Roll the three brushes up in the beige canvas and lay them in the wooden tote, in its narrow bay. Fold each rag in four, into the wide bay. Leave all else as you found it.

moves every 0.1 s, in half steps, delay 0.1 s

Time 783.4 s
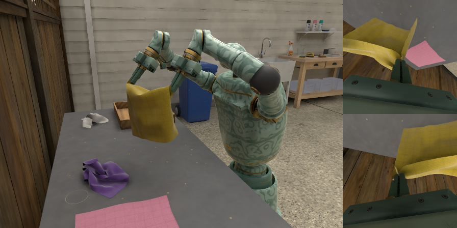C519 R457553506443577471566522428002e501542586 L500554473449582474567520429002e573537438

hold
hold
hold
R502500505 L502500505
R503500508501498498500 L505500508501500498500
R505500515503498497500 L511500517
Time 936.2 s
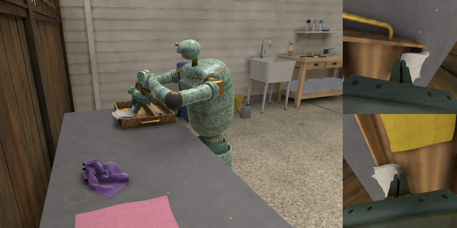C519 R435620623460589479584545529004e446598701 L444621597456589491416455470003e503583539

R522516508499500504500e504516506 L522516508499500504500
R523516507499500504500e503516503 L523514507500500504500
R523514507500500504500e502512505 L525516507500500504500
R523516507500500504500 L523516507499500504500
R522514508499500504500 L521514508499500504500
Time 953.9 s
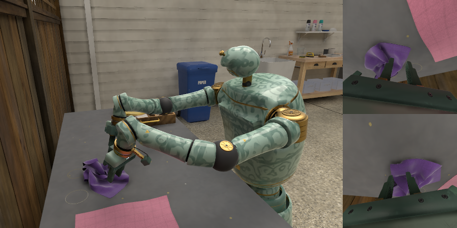C519 R438624478480595477576500435032e490593546 L449624431465592519451500413032e538587409

L498498499
hold
hold
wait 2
R500504500 L500502500
R498508499498502499500 L499508502
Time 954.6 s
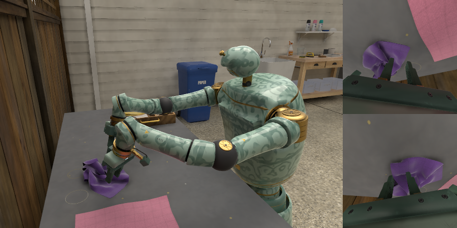C519 R437624477479595478575500434032e490592545 L448624431464591519452499412032e538587409

R498518499498504499500 L497518501
R498524499500506500500 L496526500500502500500
R496532499499506502500 L494534500502504501500
R497536497499508502500 L493538502502504501500
R496536499500508500500 L493536502
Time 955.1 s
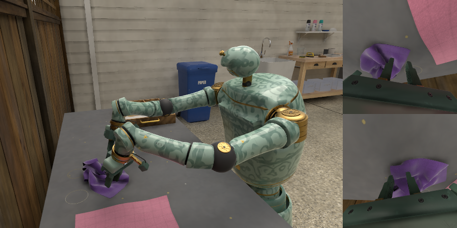C519 R436630477478595477572500430032e491596545 L446630431464591521450500413032e537591411

R497528497500506500500 L495530502500502500500
R498520499 L498520499
R500512500499502502500 L499512502
R500506500 L499506502
hold
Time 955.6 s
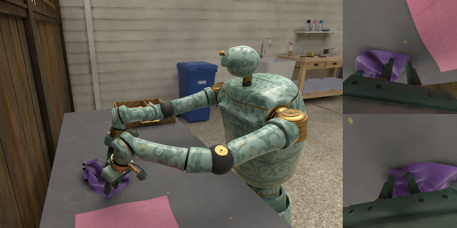C519 R435636476478595478569500428032e491598544 L445637431465591521449501414032e536593413

hold
hold
hold
R502502501 L502502501
R502504501 L502506501
R502506501 L500506500
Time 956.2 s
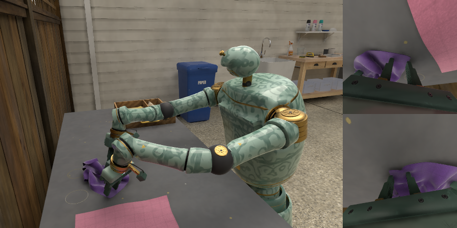C519 R435637476477595478569500427032e491598544 L445638431465591521449500414032e536593414

R500506500 L500506500
R500508500 L502506501
L501506498
L501508498
hold
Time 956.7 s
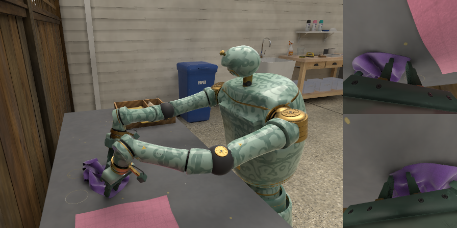C519 R435638476477595478569500428032e492599544 L445638432464591521449500414032e536594414

hold
R500506500501502498493 L500508500498500499494
hold
R500508500
L501506498501500498500
R500506500500500500497 L501506498501500498495
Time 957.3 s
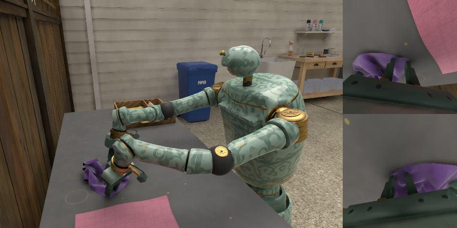C519 R435638476477595478568500427025e492599544 L445638432464591521449500414026e536594414

hold
hold
R499508502
R499508502501500498494 L500506500498500499495
hold
R500506500
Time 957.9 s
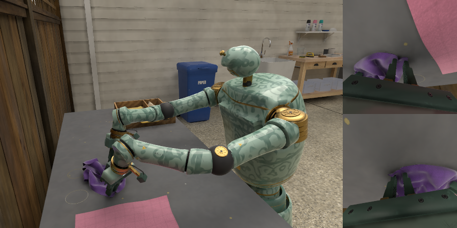C519 R435638476477595478568500427017e492599544 L445638432465591521449500414017e536594414

R500506500500500500500 L501508498
R500508500500500500496 L501508498500500500495
hold
L500506500
hold
R500506500500500500495 L500508500501500498495
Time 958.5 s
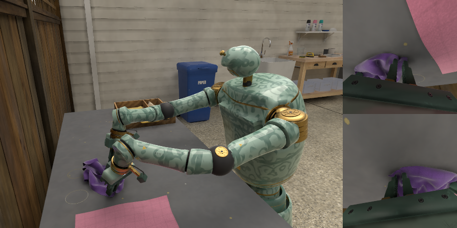C519 R435638476477595478568500427013e492599544 L445638431464591521449500414013e536594413

hold
R499508502
L500506500
R499508502501500498497 L500506500498500499497
hold
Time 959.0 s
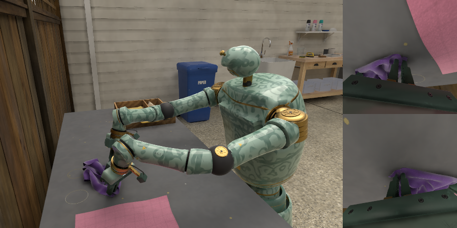C519 R435638476477595478569500427007e492599545 L445638431465591521449501414008e536594414

L498508499500500500497
hold
R499508502502500501497
L501508498499500497504
hold
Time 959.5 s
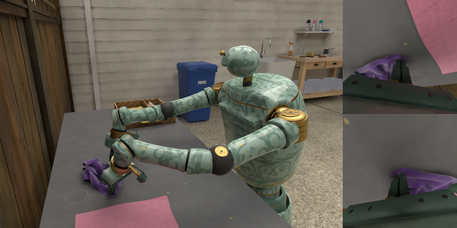C519 R435638476477595478569499427002e492599544 L445638431464591521449500414002e536594414

R499508502501500498504 L500506500500500500500
hold
hold
hold
hold
R499506502502502501500 L500504500496496499500
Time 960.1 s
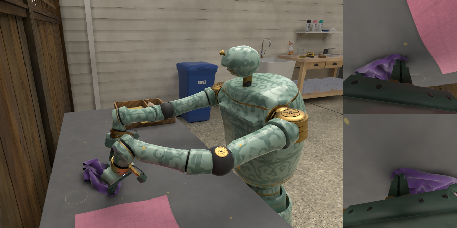C519 R435638476477595478569499427002e492599544 L445638431464591521449500414002e536594414

R499502502502504501500 L500500500494494498500
R501494503504508501500 L502494501491488496500
R501486503505512504500 L504484500486484497500
R503476503504516506500 L504476500480478497500
R505472504504516506500 L506470500478476496500
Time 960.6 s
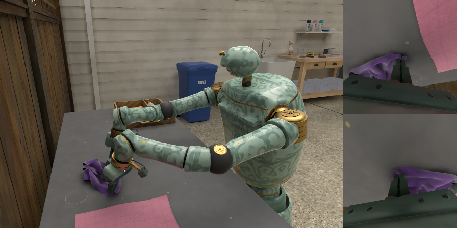C519 R435635476473595482562503422002e491598544 L445636431465593508460492409002e535592414

R505468504504516506500 L509466504480474497500
R507466505505514504500 L514464503485474499500
R509458505503512503500 L519458505494472500500
R512452507500508504500 L525450507499472502500
R514444508499506504500 L529446509505472504500
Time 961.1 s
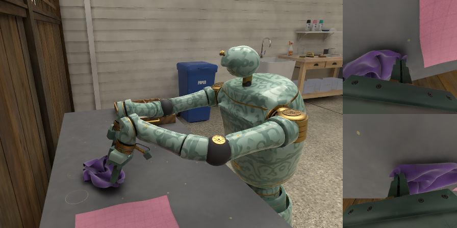C519 R437625478467594488553508415002e490594545 L449625432466594489483483403002e535585414

R516440508499506502500 L531442509509472505500
R519440507497504501500 L533440510511472504500
R518440509497504501500 L534438511511472504500
R517440511497504501500 L534440511511470504500
R516438508499504504500 L534440511511470506500
